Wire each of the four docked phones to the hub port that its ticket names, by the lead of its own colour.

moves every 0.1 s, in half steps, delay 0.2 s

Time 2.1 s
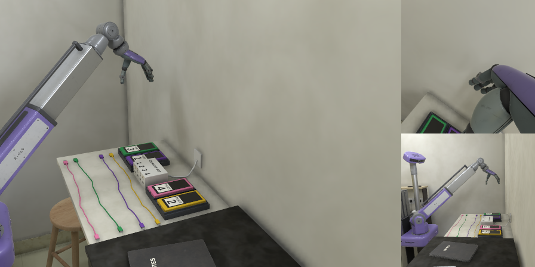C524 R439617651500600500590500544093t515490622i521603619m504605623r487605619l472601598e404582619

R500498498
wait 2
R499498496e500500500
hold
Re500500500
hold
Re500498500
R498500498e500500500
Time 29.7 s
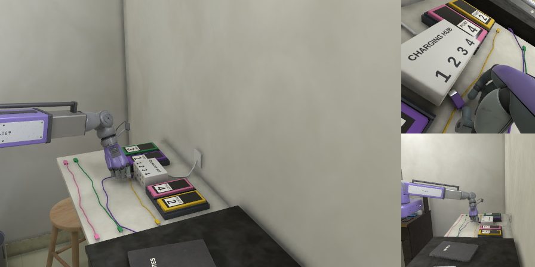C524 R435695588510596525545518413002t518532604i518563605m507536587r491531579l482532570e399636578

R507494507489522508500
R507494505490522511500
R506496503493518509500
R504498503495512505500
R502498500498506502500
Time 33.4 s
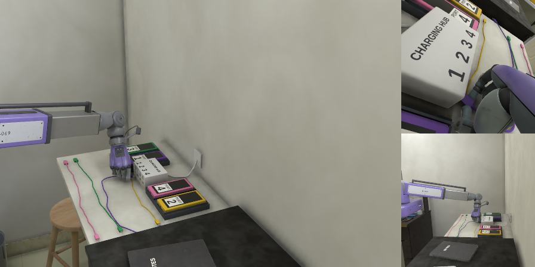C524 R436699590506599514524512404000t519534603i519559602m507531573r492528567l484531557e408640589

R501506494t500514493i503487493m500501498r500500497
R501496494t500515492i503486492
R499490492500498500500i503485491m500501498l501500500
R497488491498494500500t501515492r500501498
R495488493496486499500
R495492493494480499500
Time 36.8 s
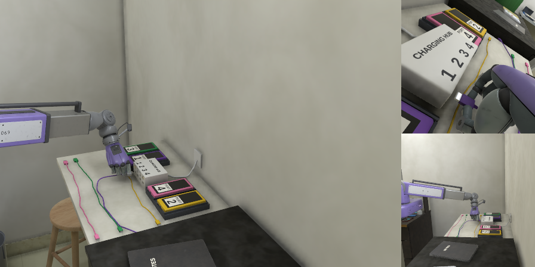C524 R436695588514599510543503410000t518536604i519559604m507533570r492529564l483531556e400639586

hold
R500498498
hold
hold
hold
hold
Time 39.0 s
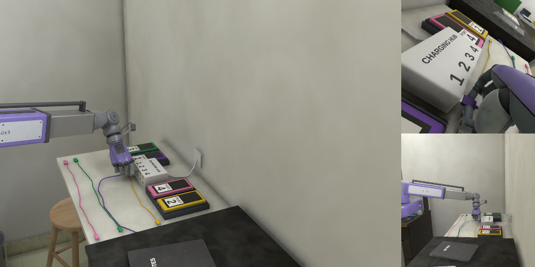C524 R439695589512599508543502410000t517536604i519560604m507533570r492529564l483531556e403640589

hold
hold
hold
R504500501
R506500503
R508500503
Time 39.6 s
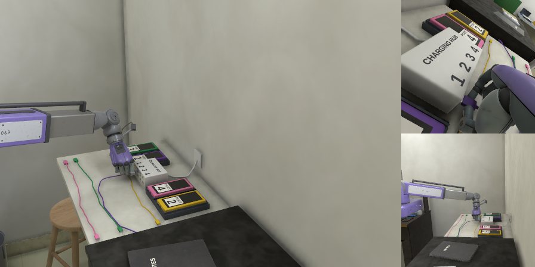C524 R439695589512599508542502409000t516536604i519560604m507533570r492529564l483531556e403640589

R508500503
R508500503
hold
hold
hold
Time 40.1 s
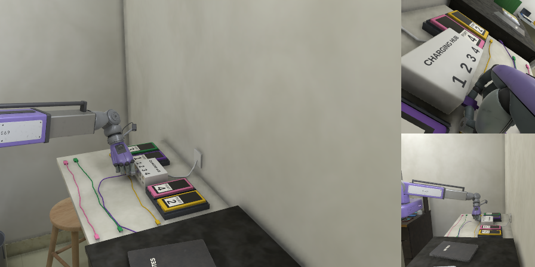C524 R440695589512599508542502409000t515536603i519560604m507533570r492529564l483531556e404640589

R505500505t507522484i506476480
R507500507500502500500
R509500507500504500500t507523484
R511500508500504502500
R511500508500504502500
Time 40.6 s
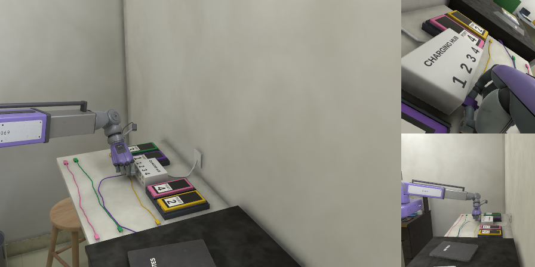C524 R440695589512599508542502409000t515536603i519560604m507533570r492529564l483531556e404640589

R511500508500504500500
R511502508
hold
hold
hold
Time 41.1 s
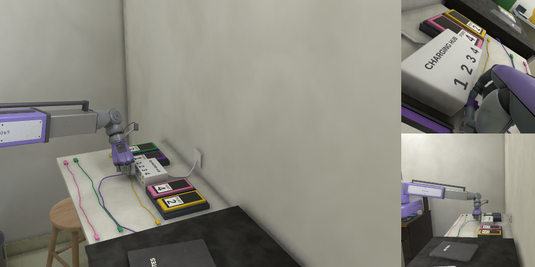C524 R440695590513599507538502407000t514537603i519560604m507533570r492529564l483531556e406640591

R511502508500500500500t507524483i506475479
R513502510500500498500t507524482
R515502510503498496500i506475478
R515502510503498494500
R515502510503498494500
R514502512501498494500
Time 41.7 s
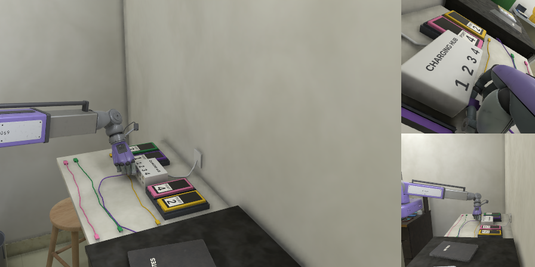C524 R441695590515599508537502407000t512538602i519560604m507533570r492529564l483531556e406640591

hold
hold
hold
R501500504t505512493i503485490r500500499
R494500499t500499500i500499500r500500499l500500499
R494502499i500501500r499500500l499500500
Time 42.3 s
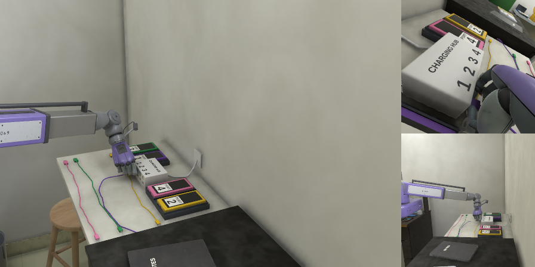C524 R442695591519598509538501407000t512538602i519561604m507533570r492529564l483531556e405641591

Rr499500500l500500501
Rt499499499i500500499r500500501l500500501
R496496497r501500500l501500500
R494478497t499495501i499502500
R493458491
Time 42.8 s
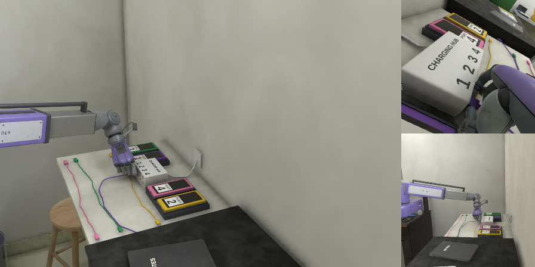C524 R441695591519598509538501408000t512537602i519564605m507533570r492529565l482531557e404641591

R498446475t500496500i500502500
R505450454t506500502i500498500m499504517r499502513l499502515
R518464424500498498500t507503501i501495499
R530482401
R536490390501498496500t502504500i500495499l500501504
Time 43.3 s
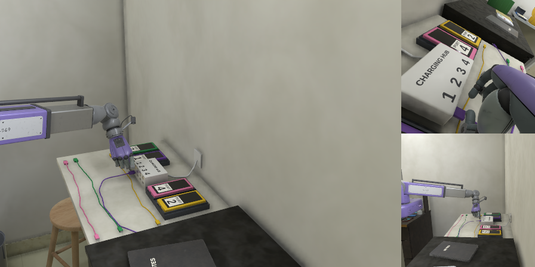C524 R441686586518598509538501408003t512532603i518566605m507533573r493529567l483531559e403633586

R538492389501498496500i500496499
R538492389501498496500
R538494389500498498500t500502500
R538494389498498498500t501503497i501495497m500499499r500500499l501500499
R538494387499496496500t500499500i500499500m500500501r499500500l500500501
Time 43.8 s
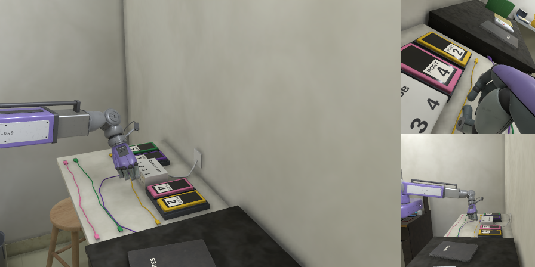C524 R450683560520597511541502409000t517536604i519559604m506536586r492531578l482532570e407630561

R538498387t500500499i500498499m500500501
R536504390500498498500t500499502i500502502l500500501
R535512392500498498500t500500501i500502501
R532518400499498496500
R527518419
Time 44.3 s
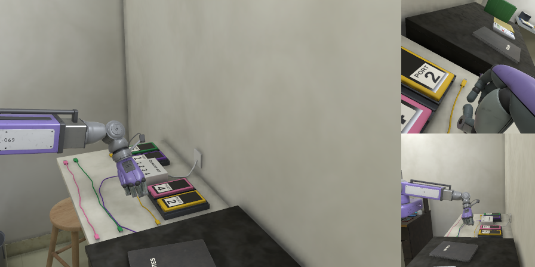C524 R459683535522597511543501410000t518537603i519557603m506536587r491531578l481532571e413630537

R519514444
R511508471
hold
hold
hold
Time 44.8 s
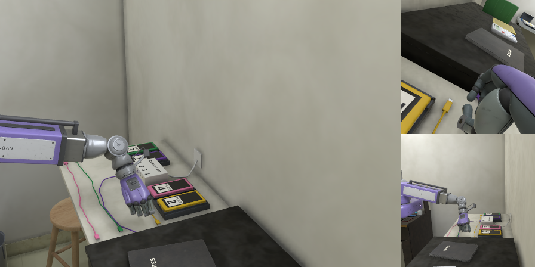C524 R466687515523597511544500410000t518537604i519559604m506536587r491531578l481532571e416633522

hold
R515508506
R532520515500498500500
R542530519
R540534518
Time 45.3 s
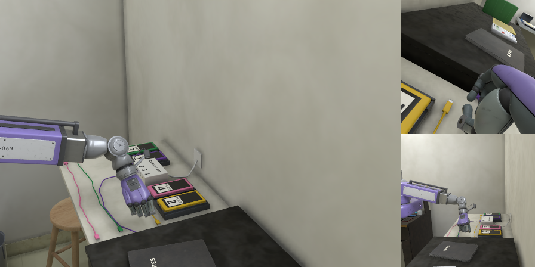C524 R466687515523597511544500410000t518537604i519559604m506536587r491531578l481532571e417634523

R528538513
R512536504
R491524494
R478508488
R470500485
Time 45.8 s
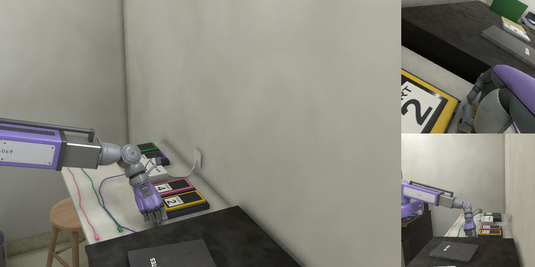C524 R475696519523597511545500411000t518537604i519559604m506536587r491531578l481532571e426642527

R470496485
R478488488
R485478492502502500500
R493470495502508500500
R498468500500514502500
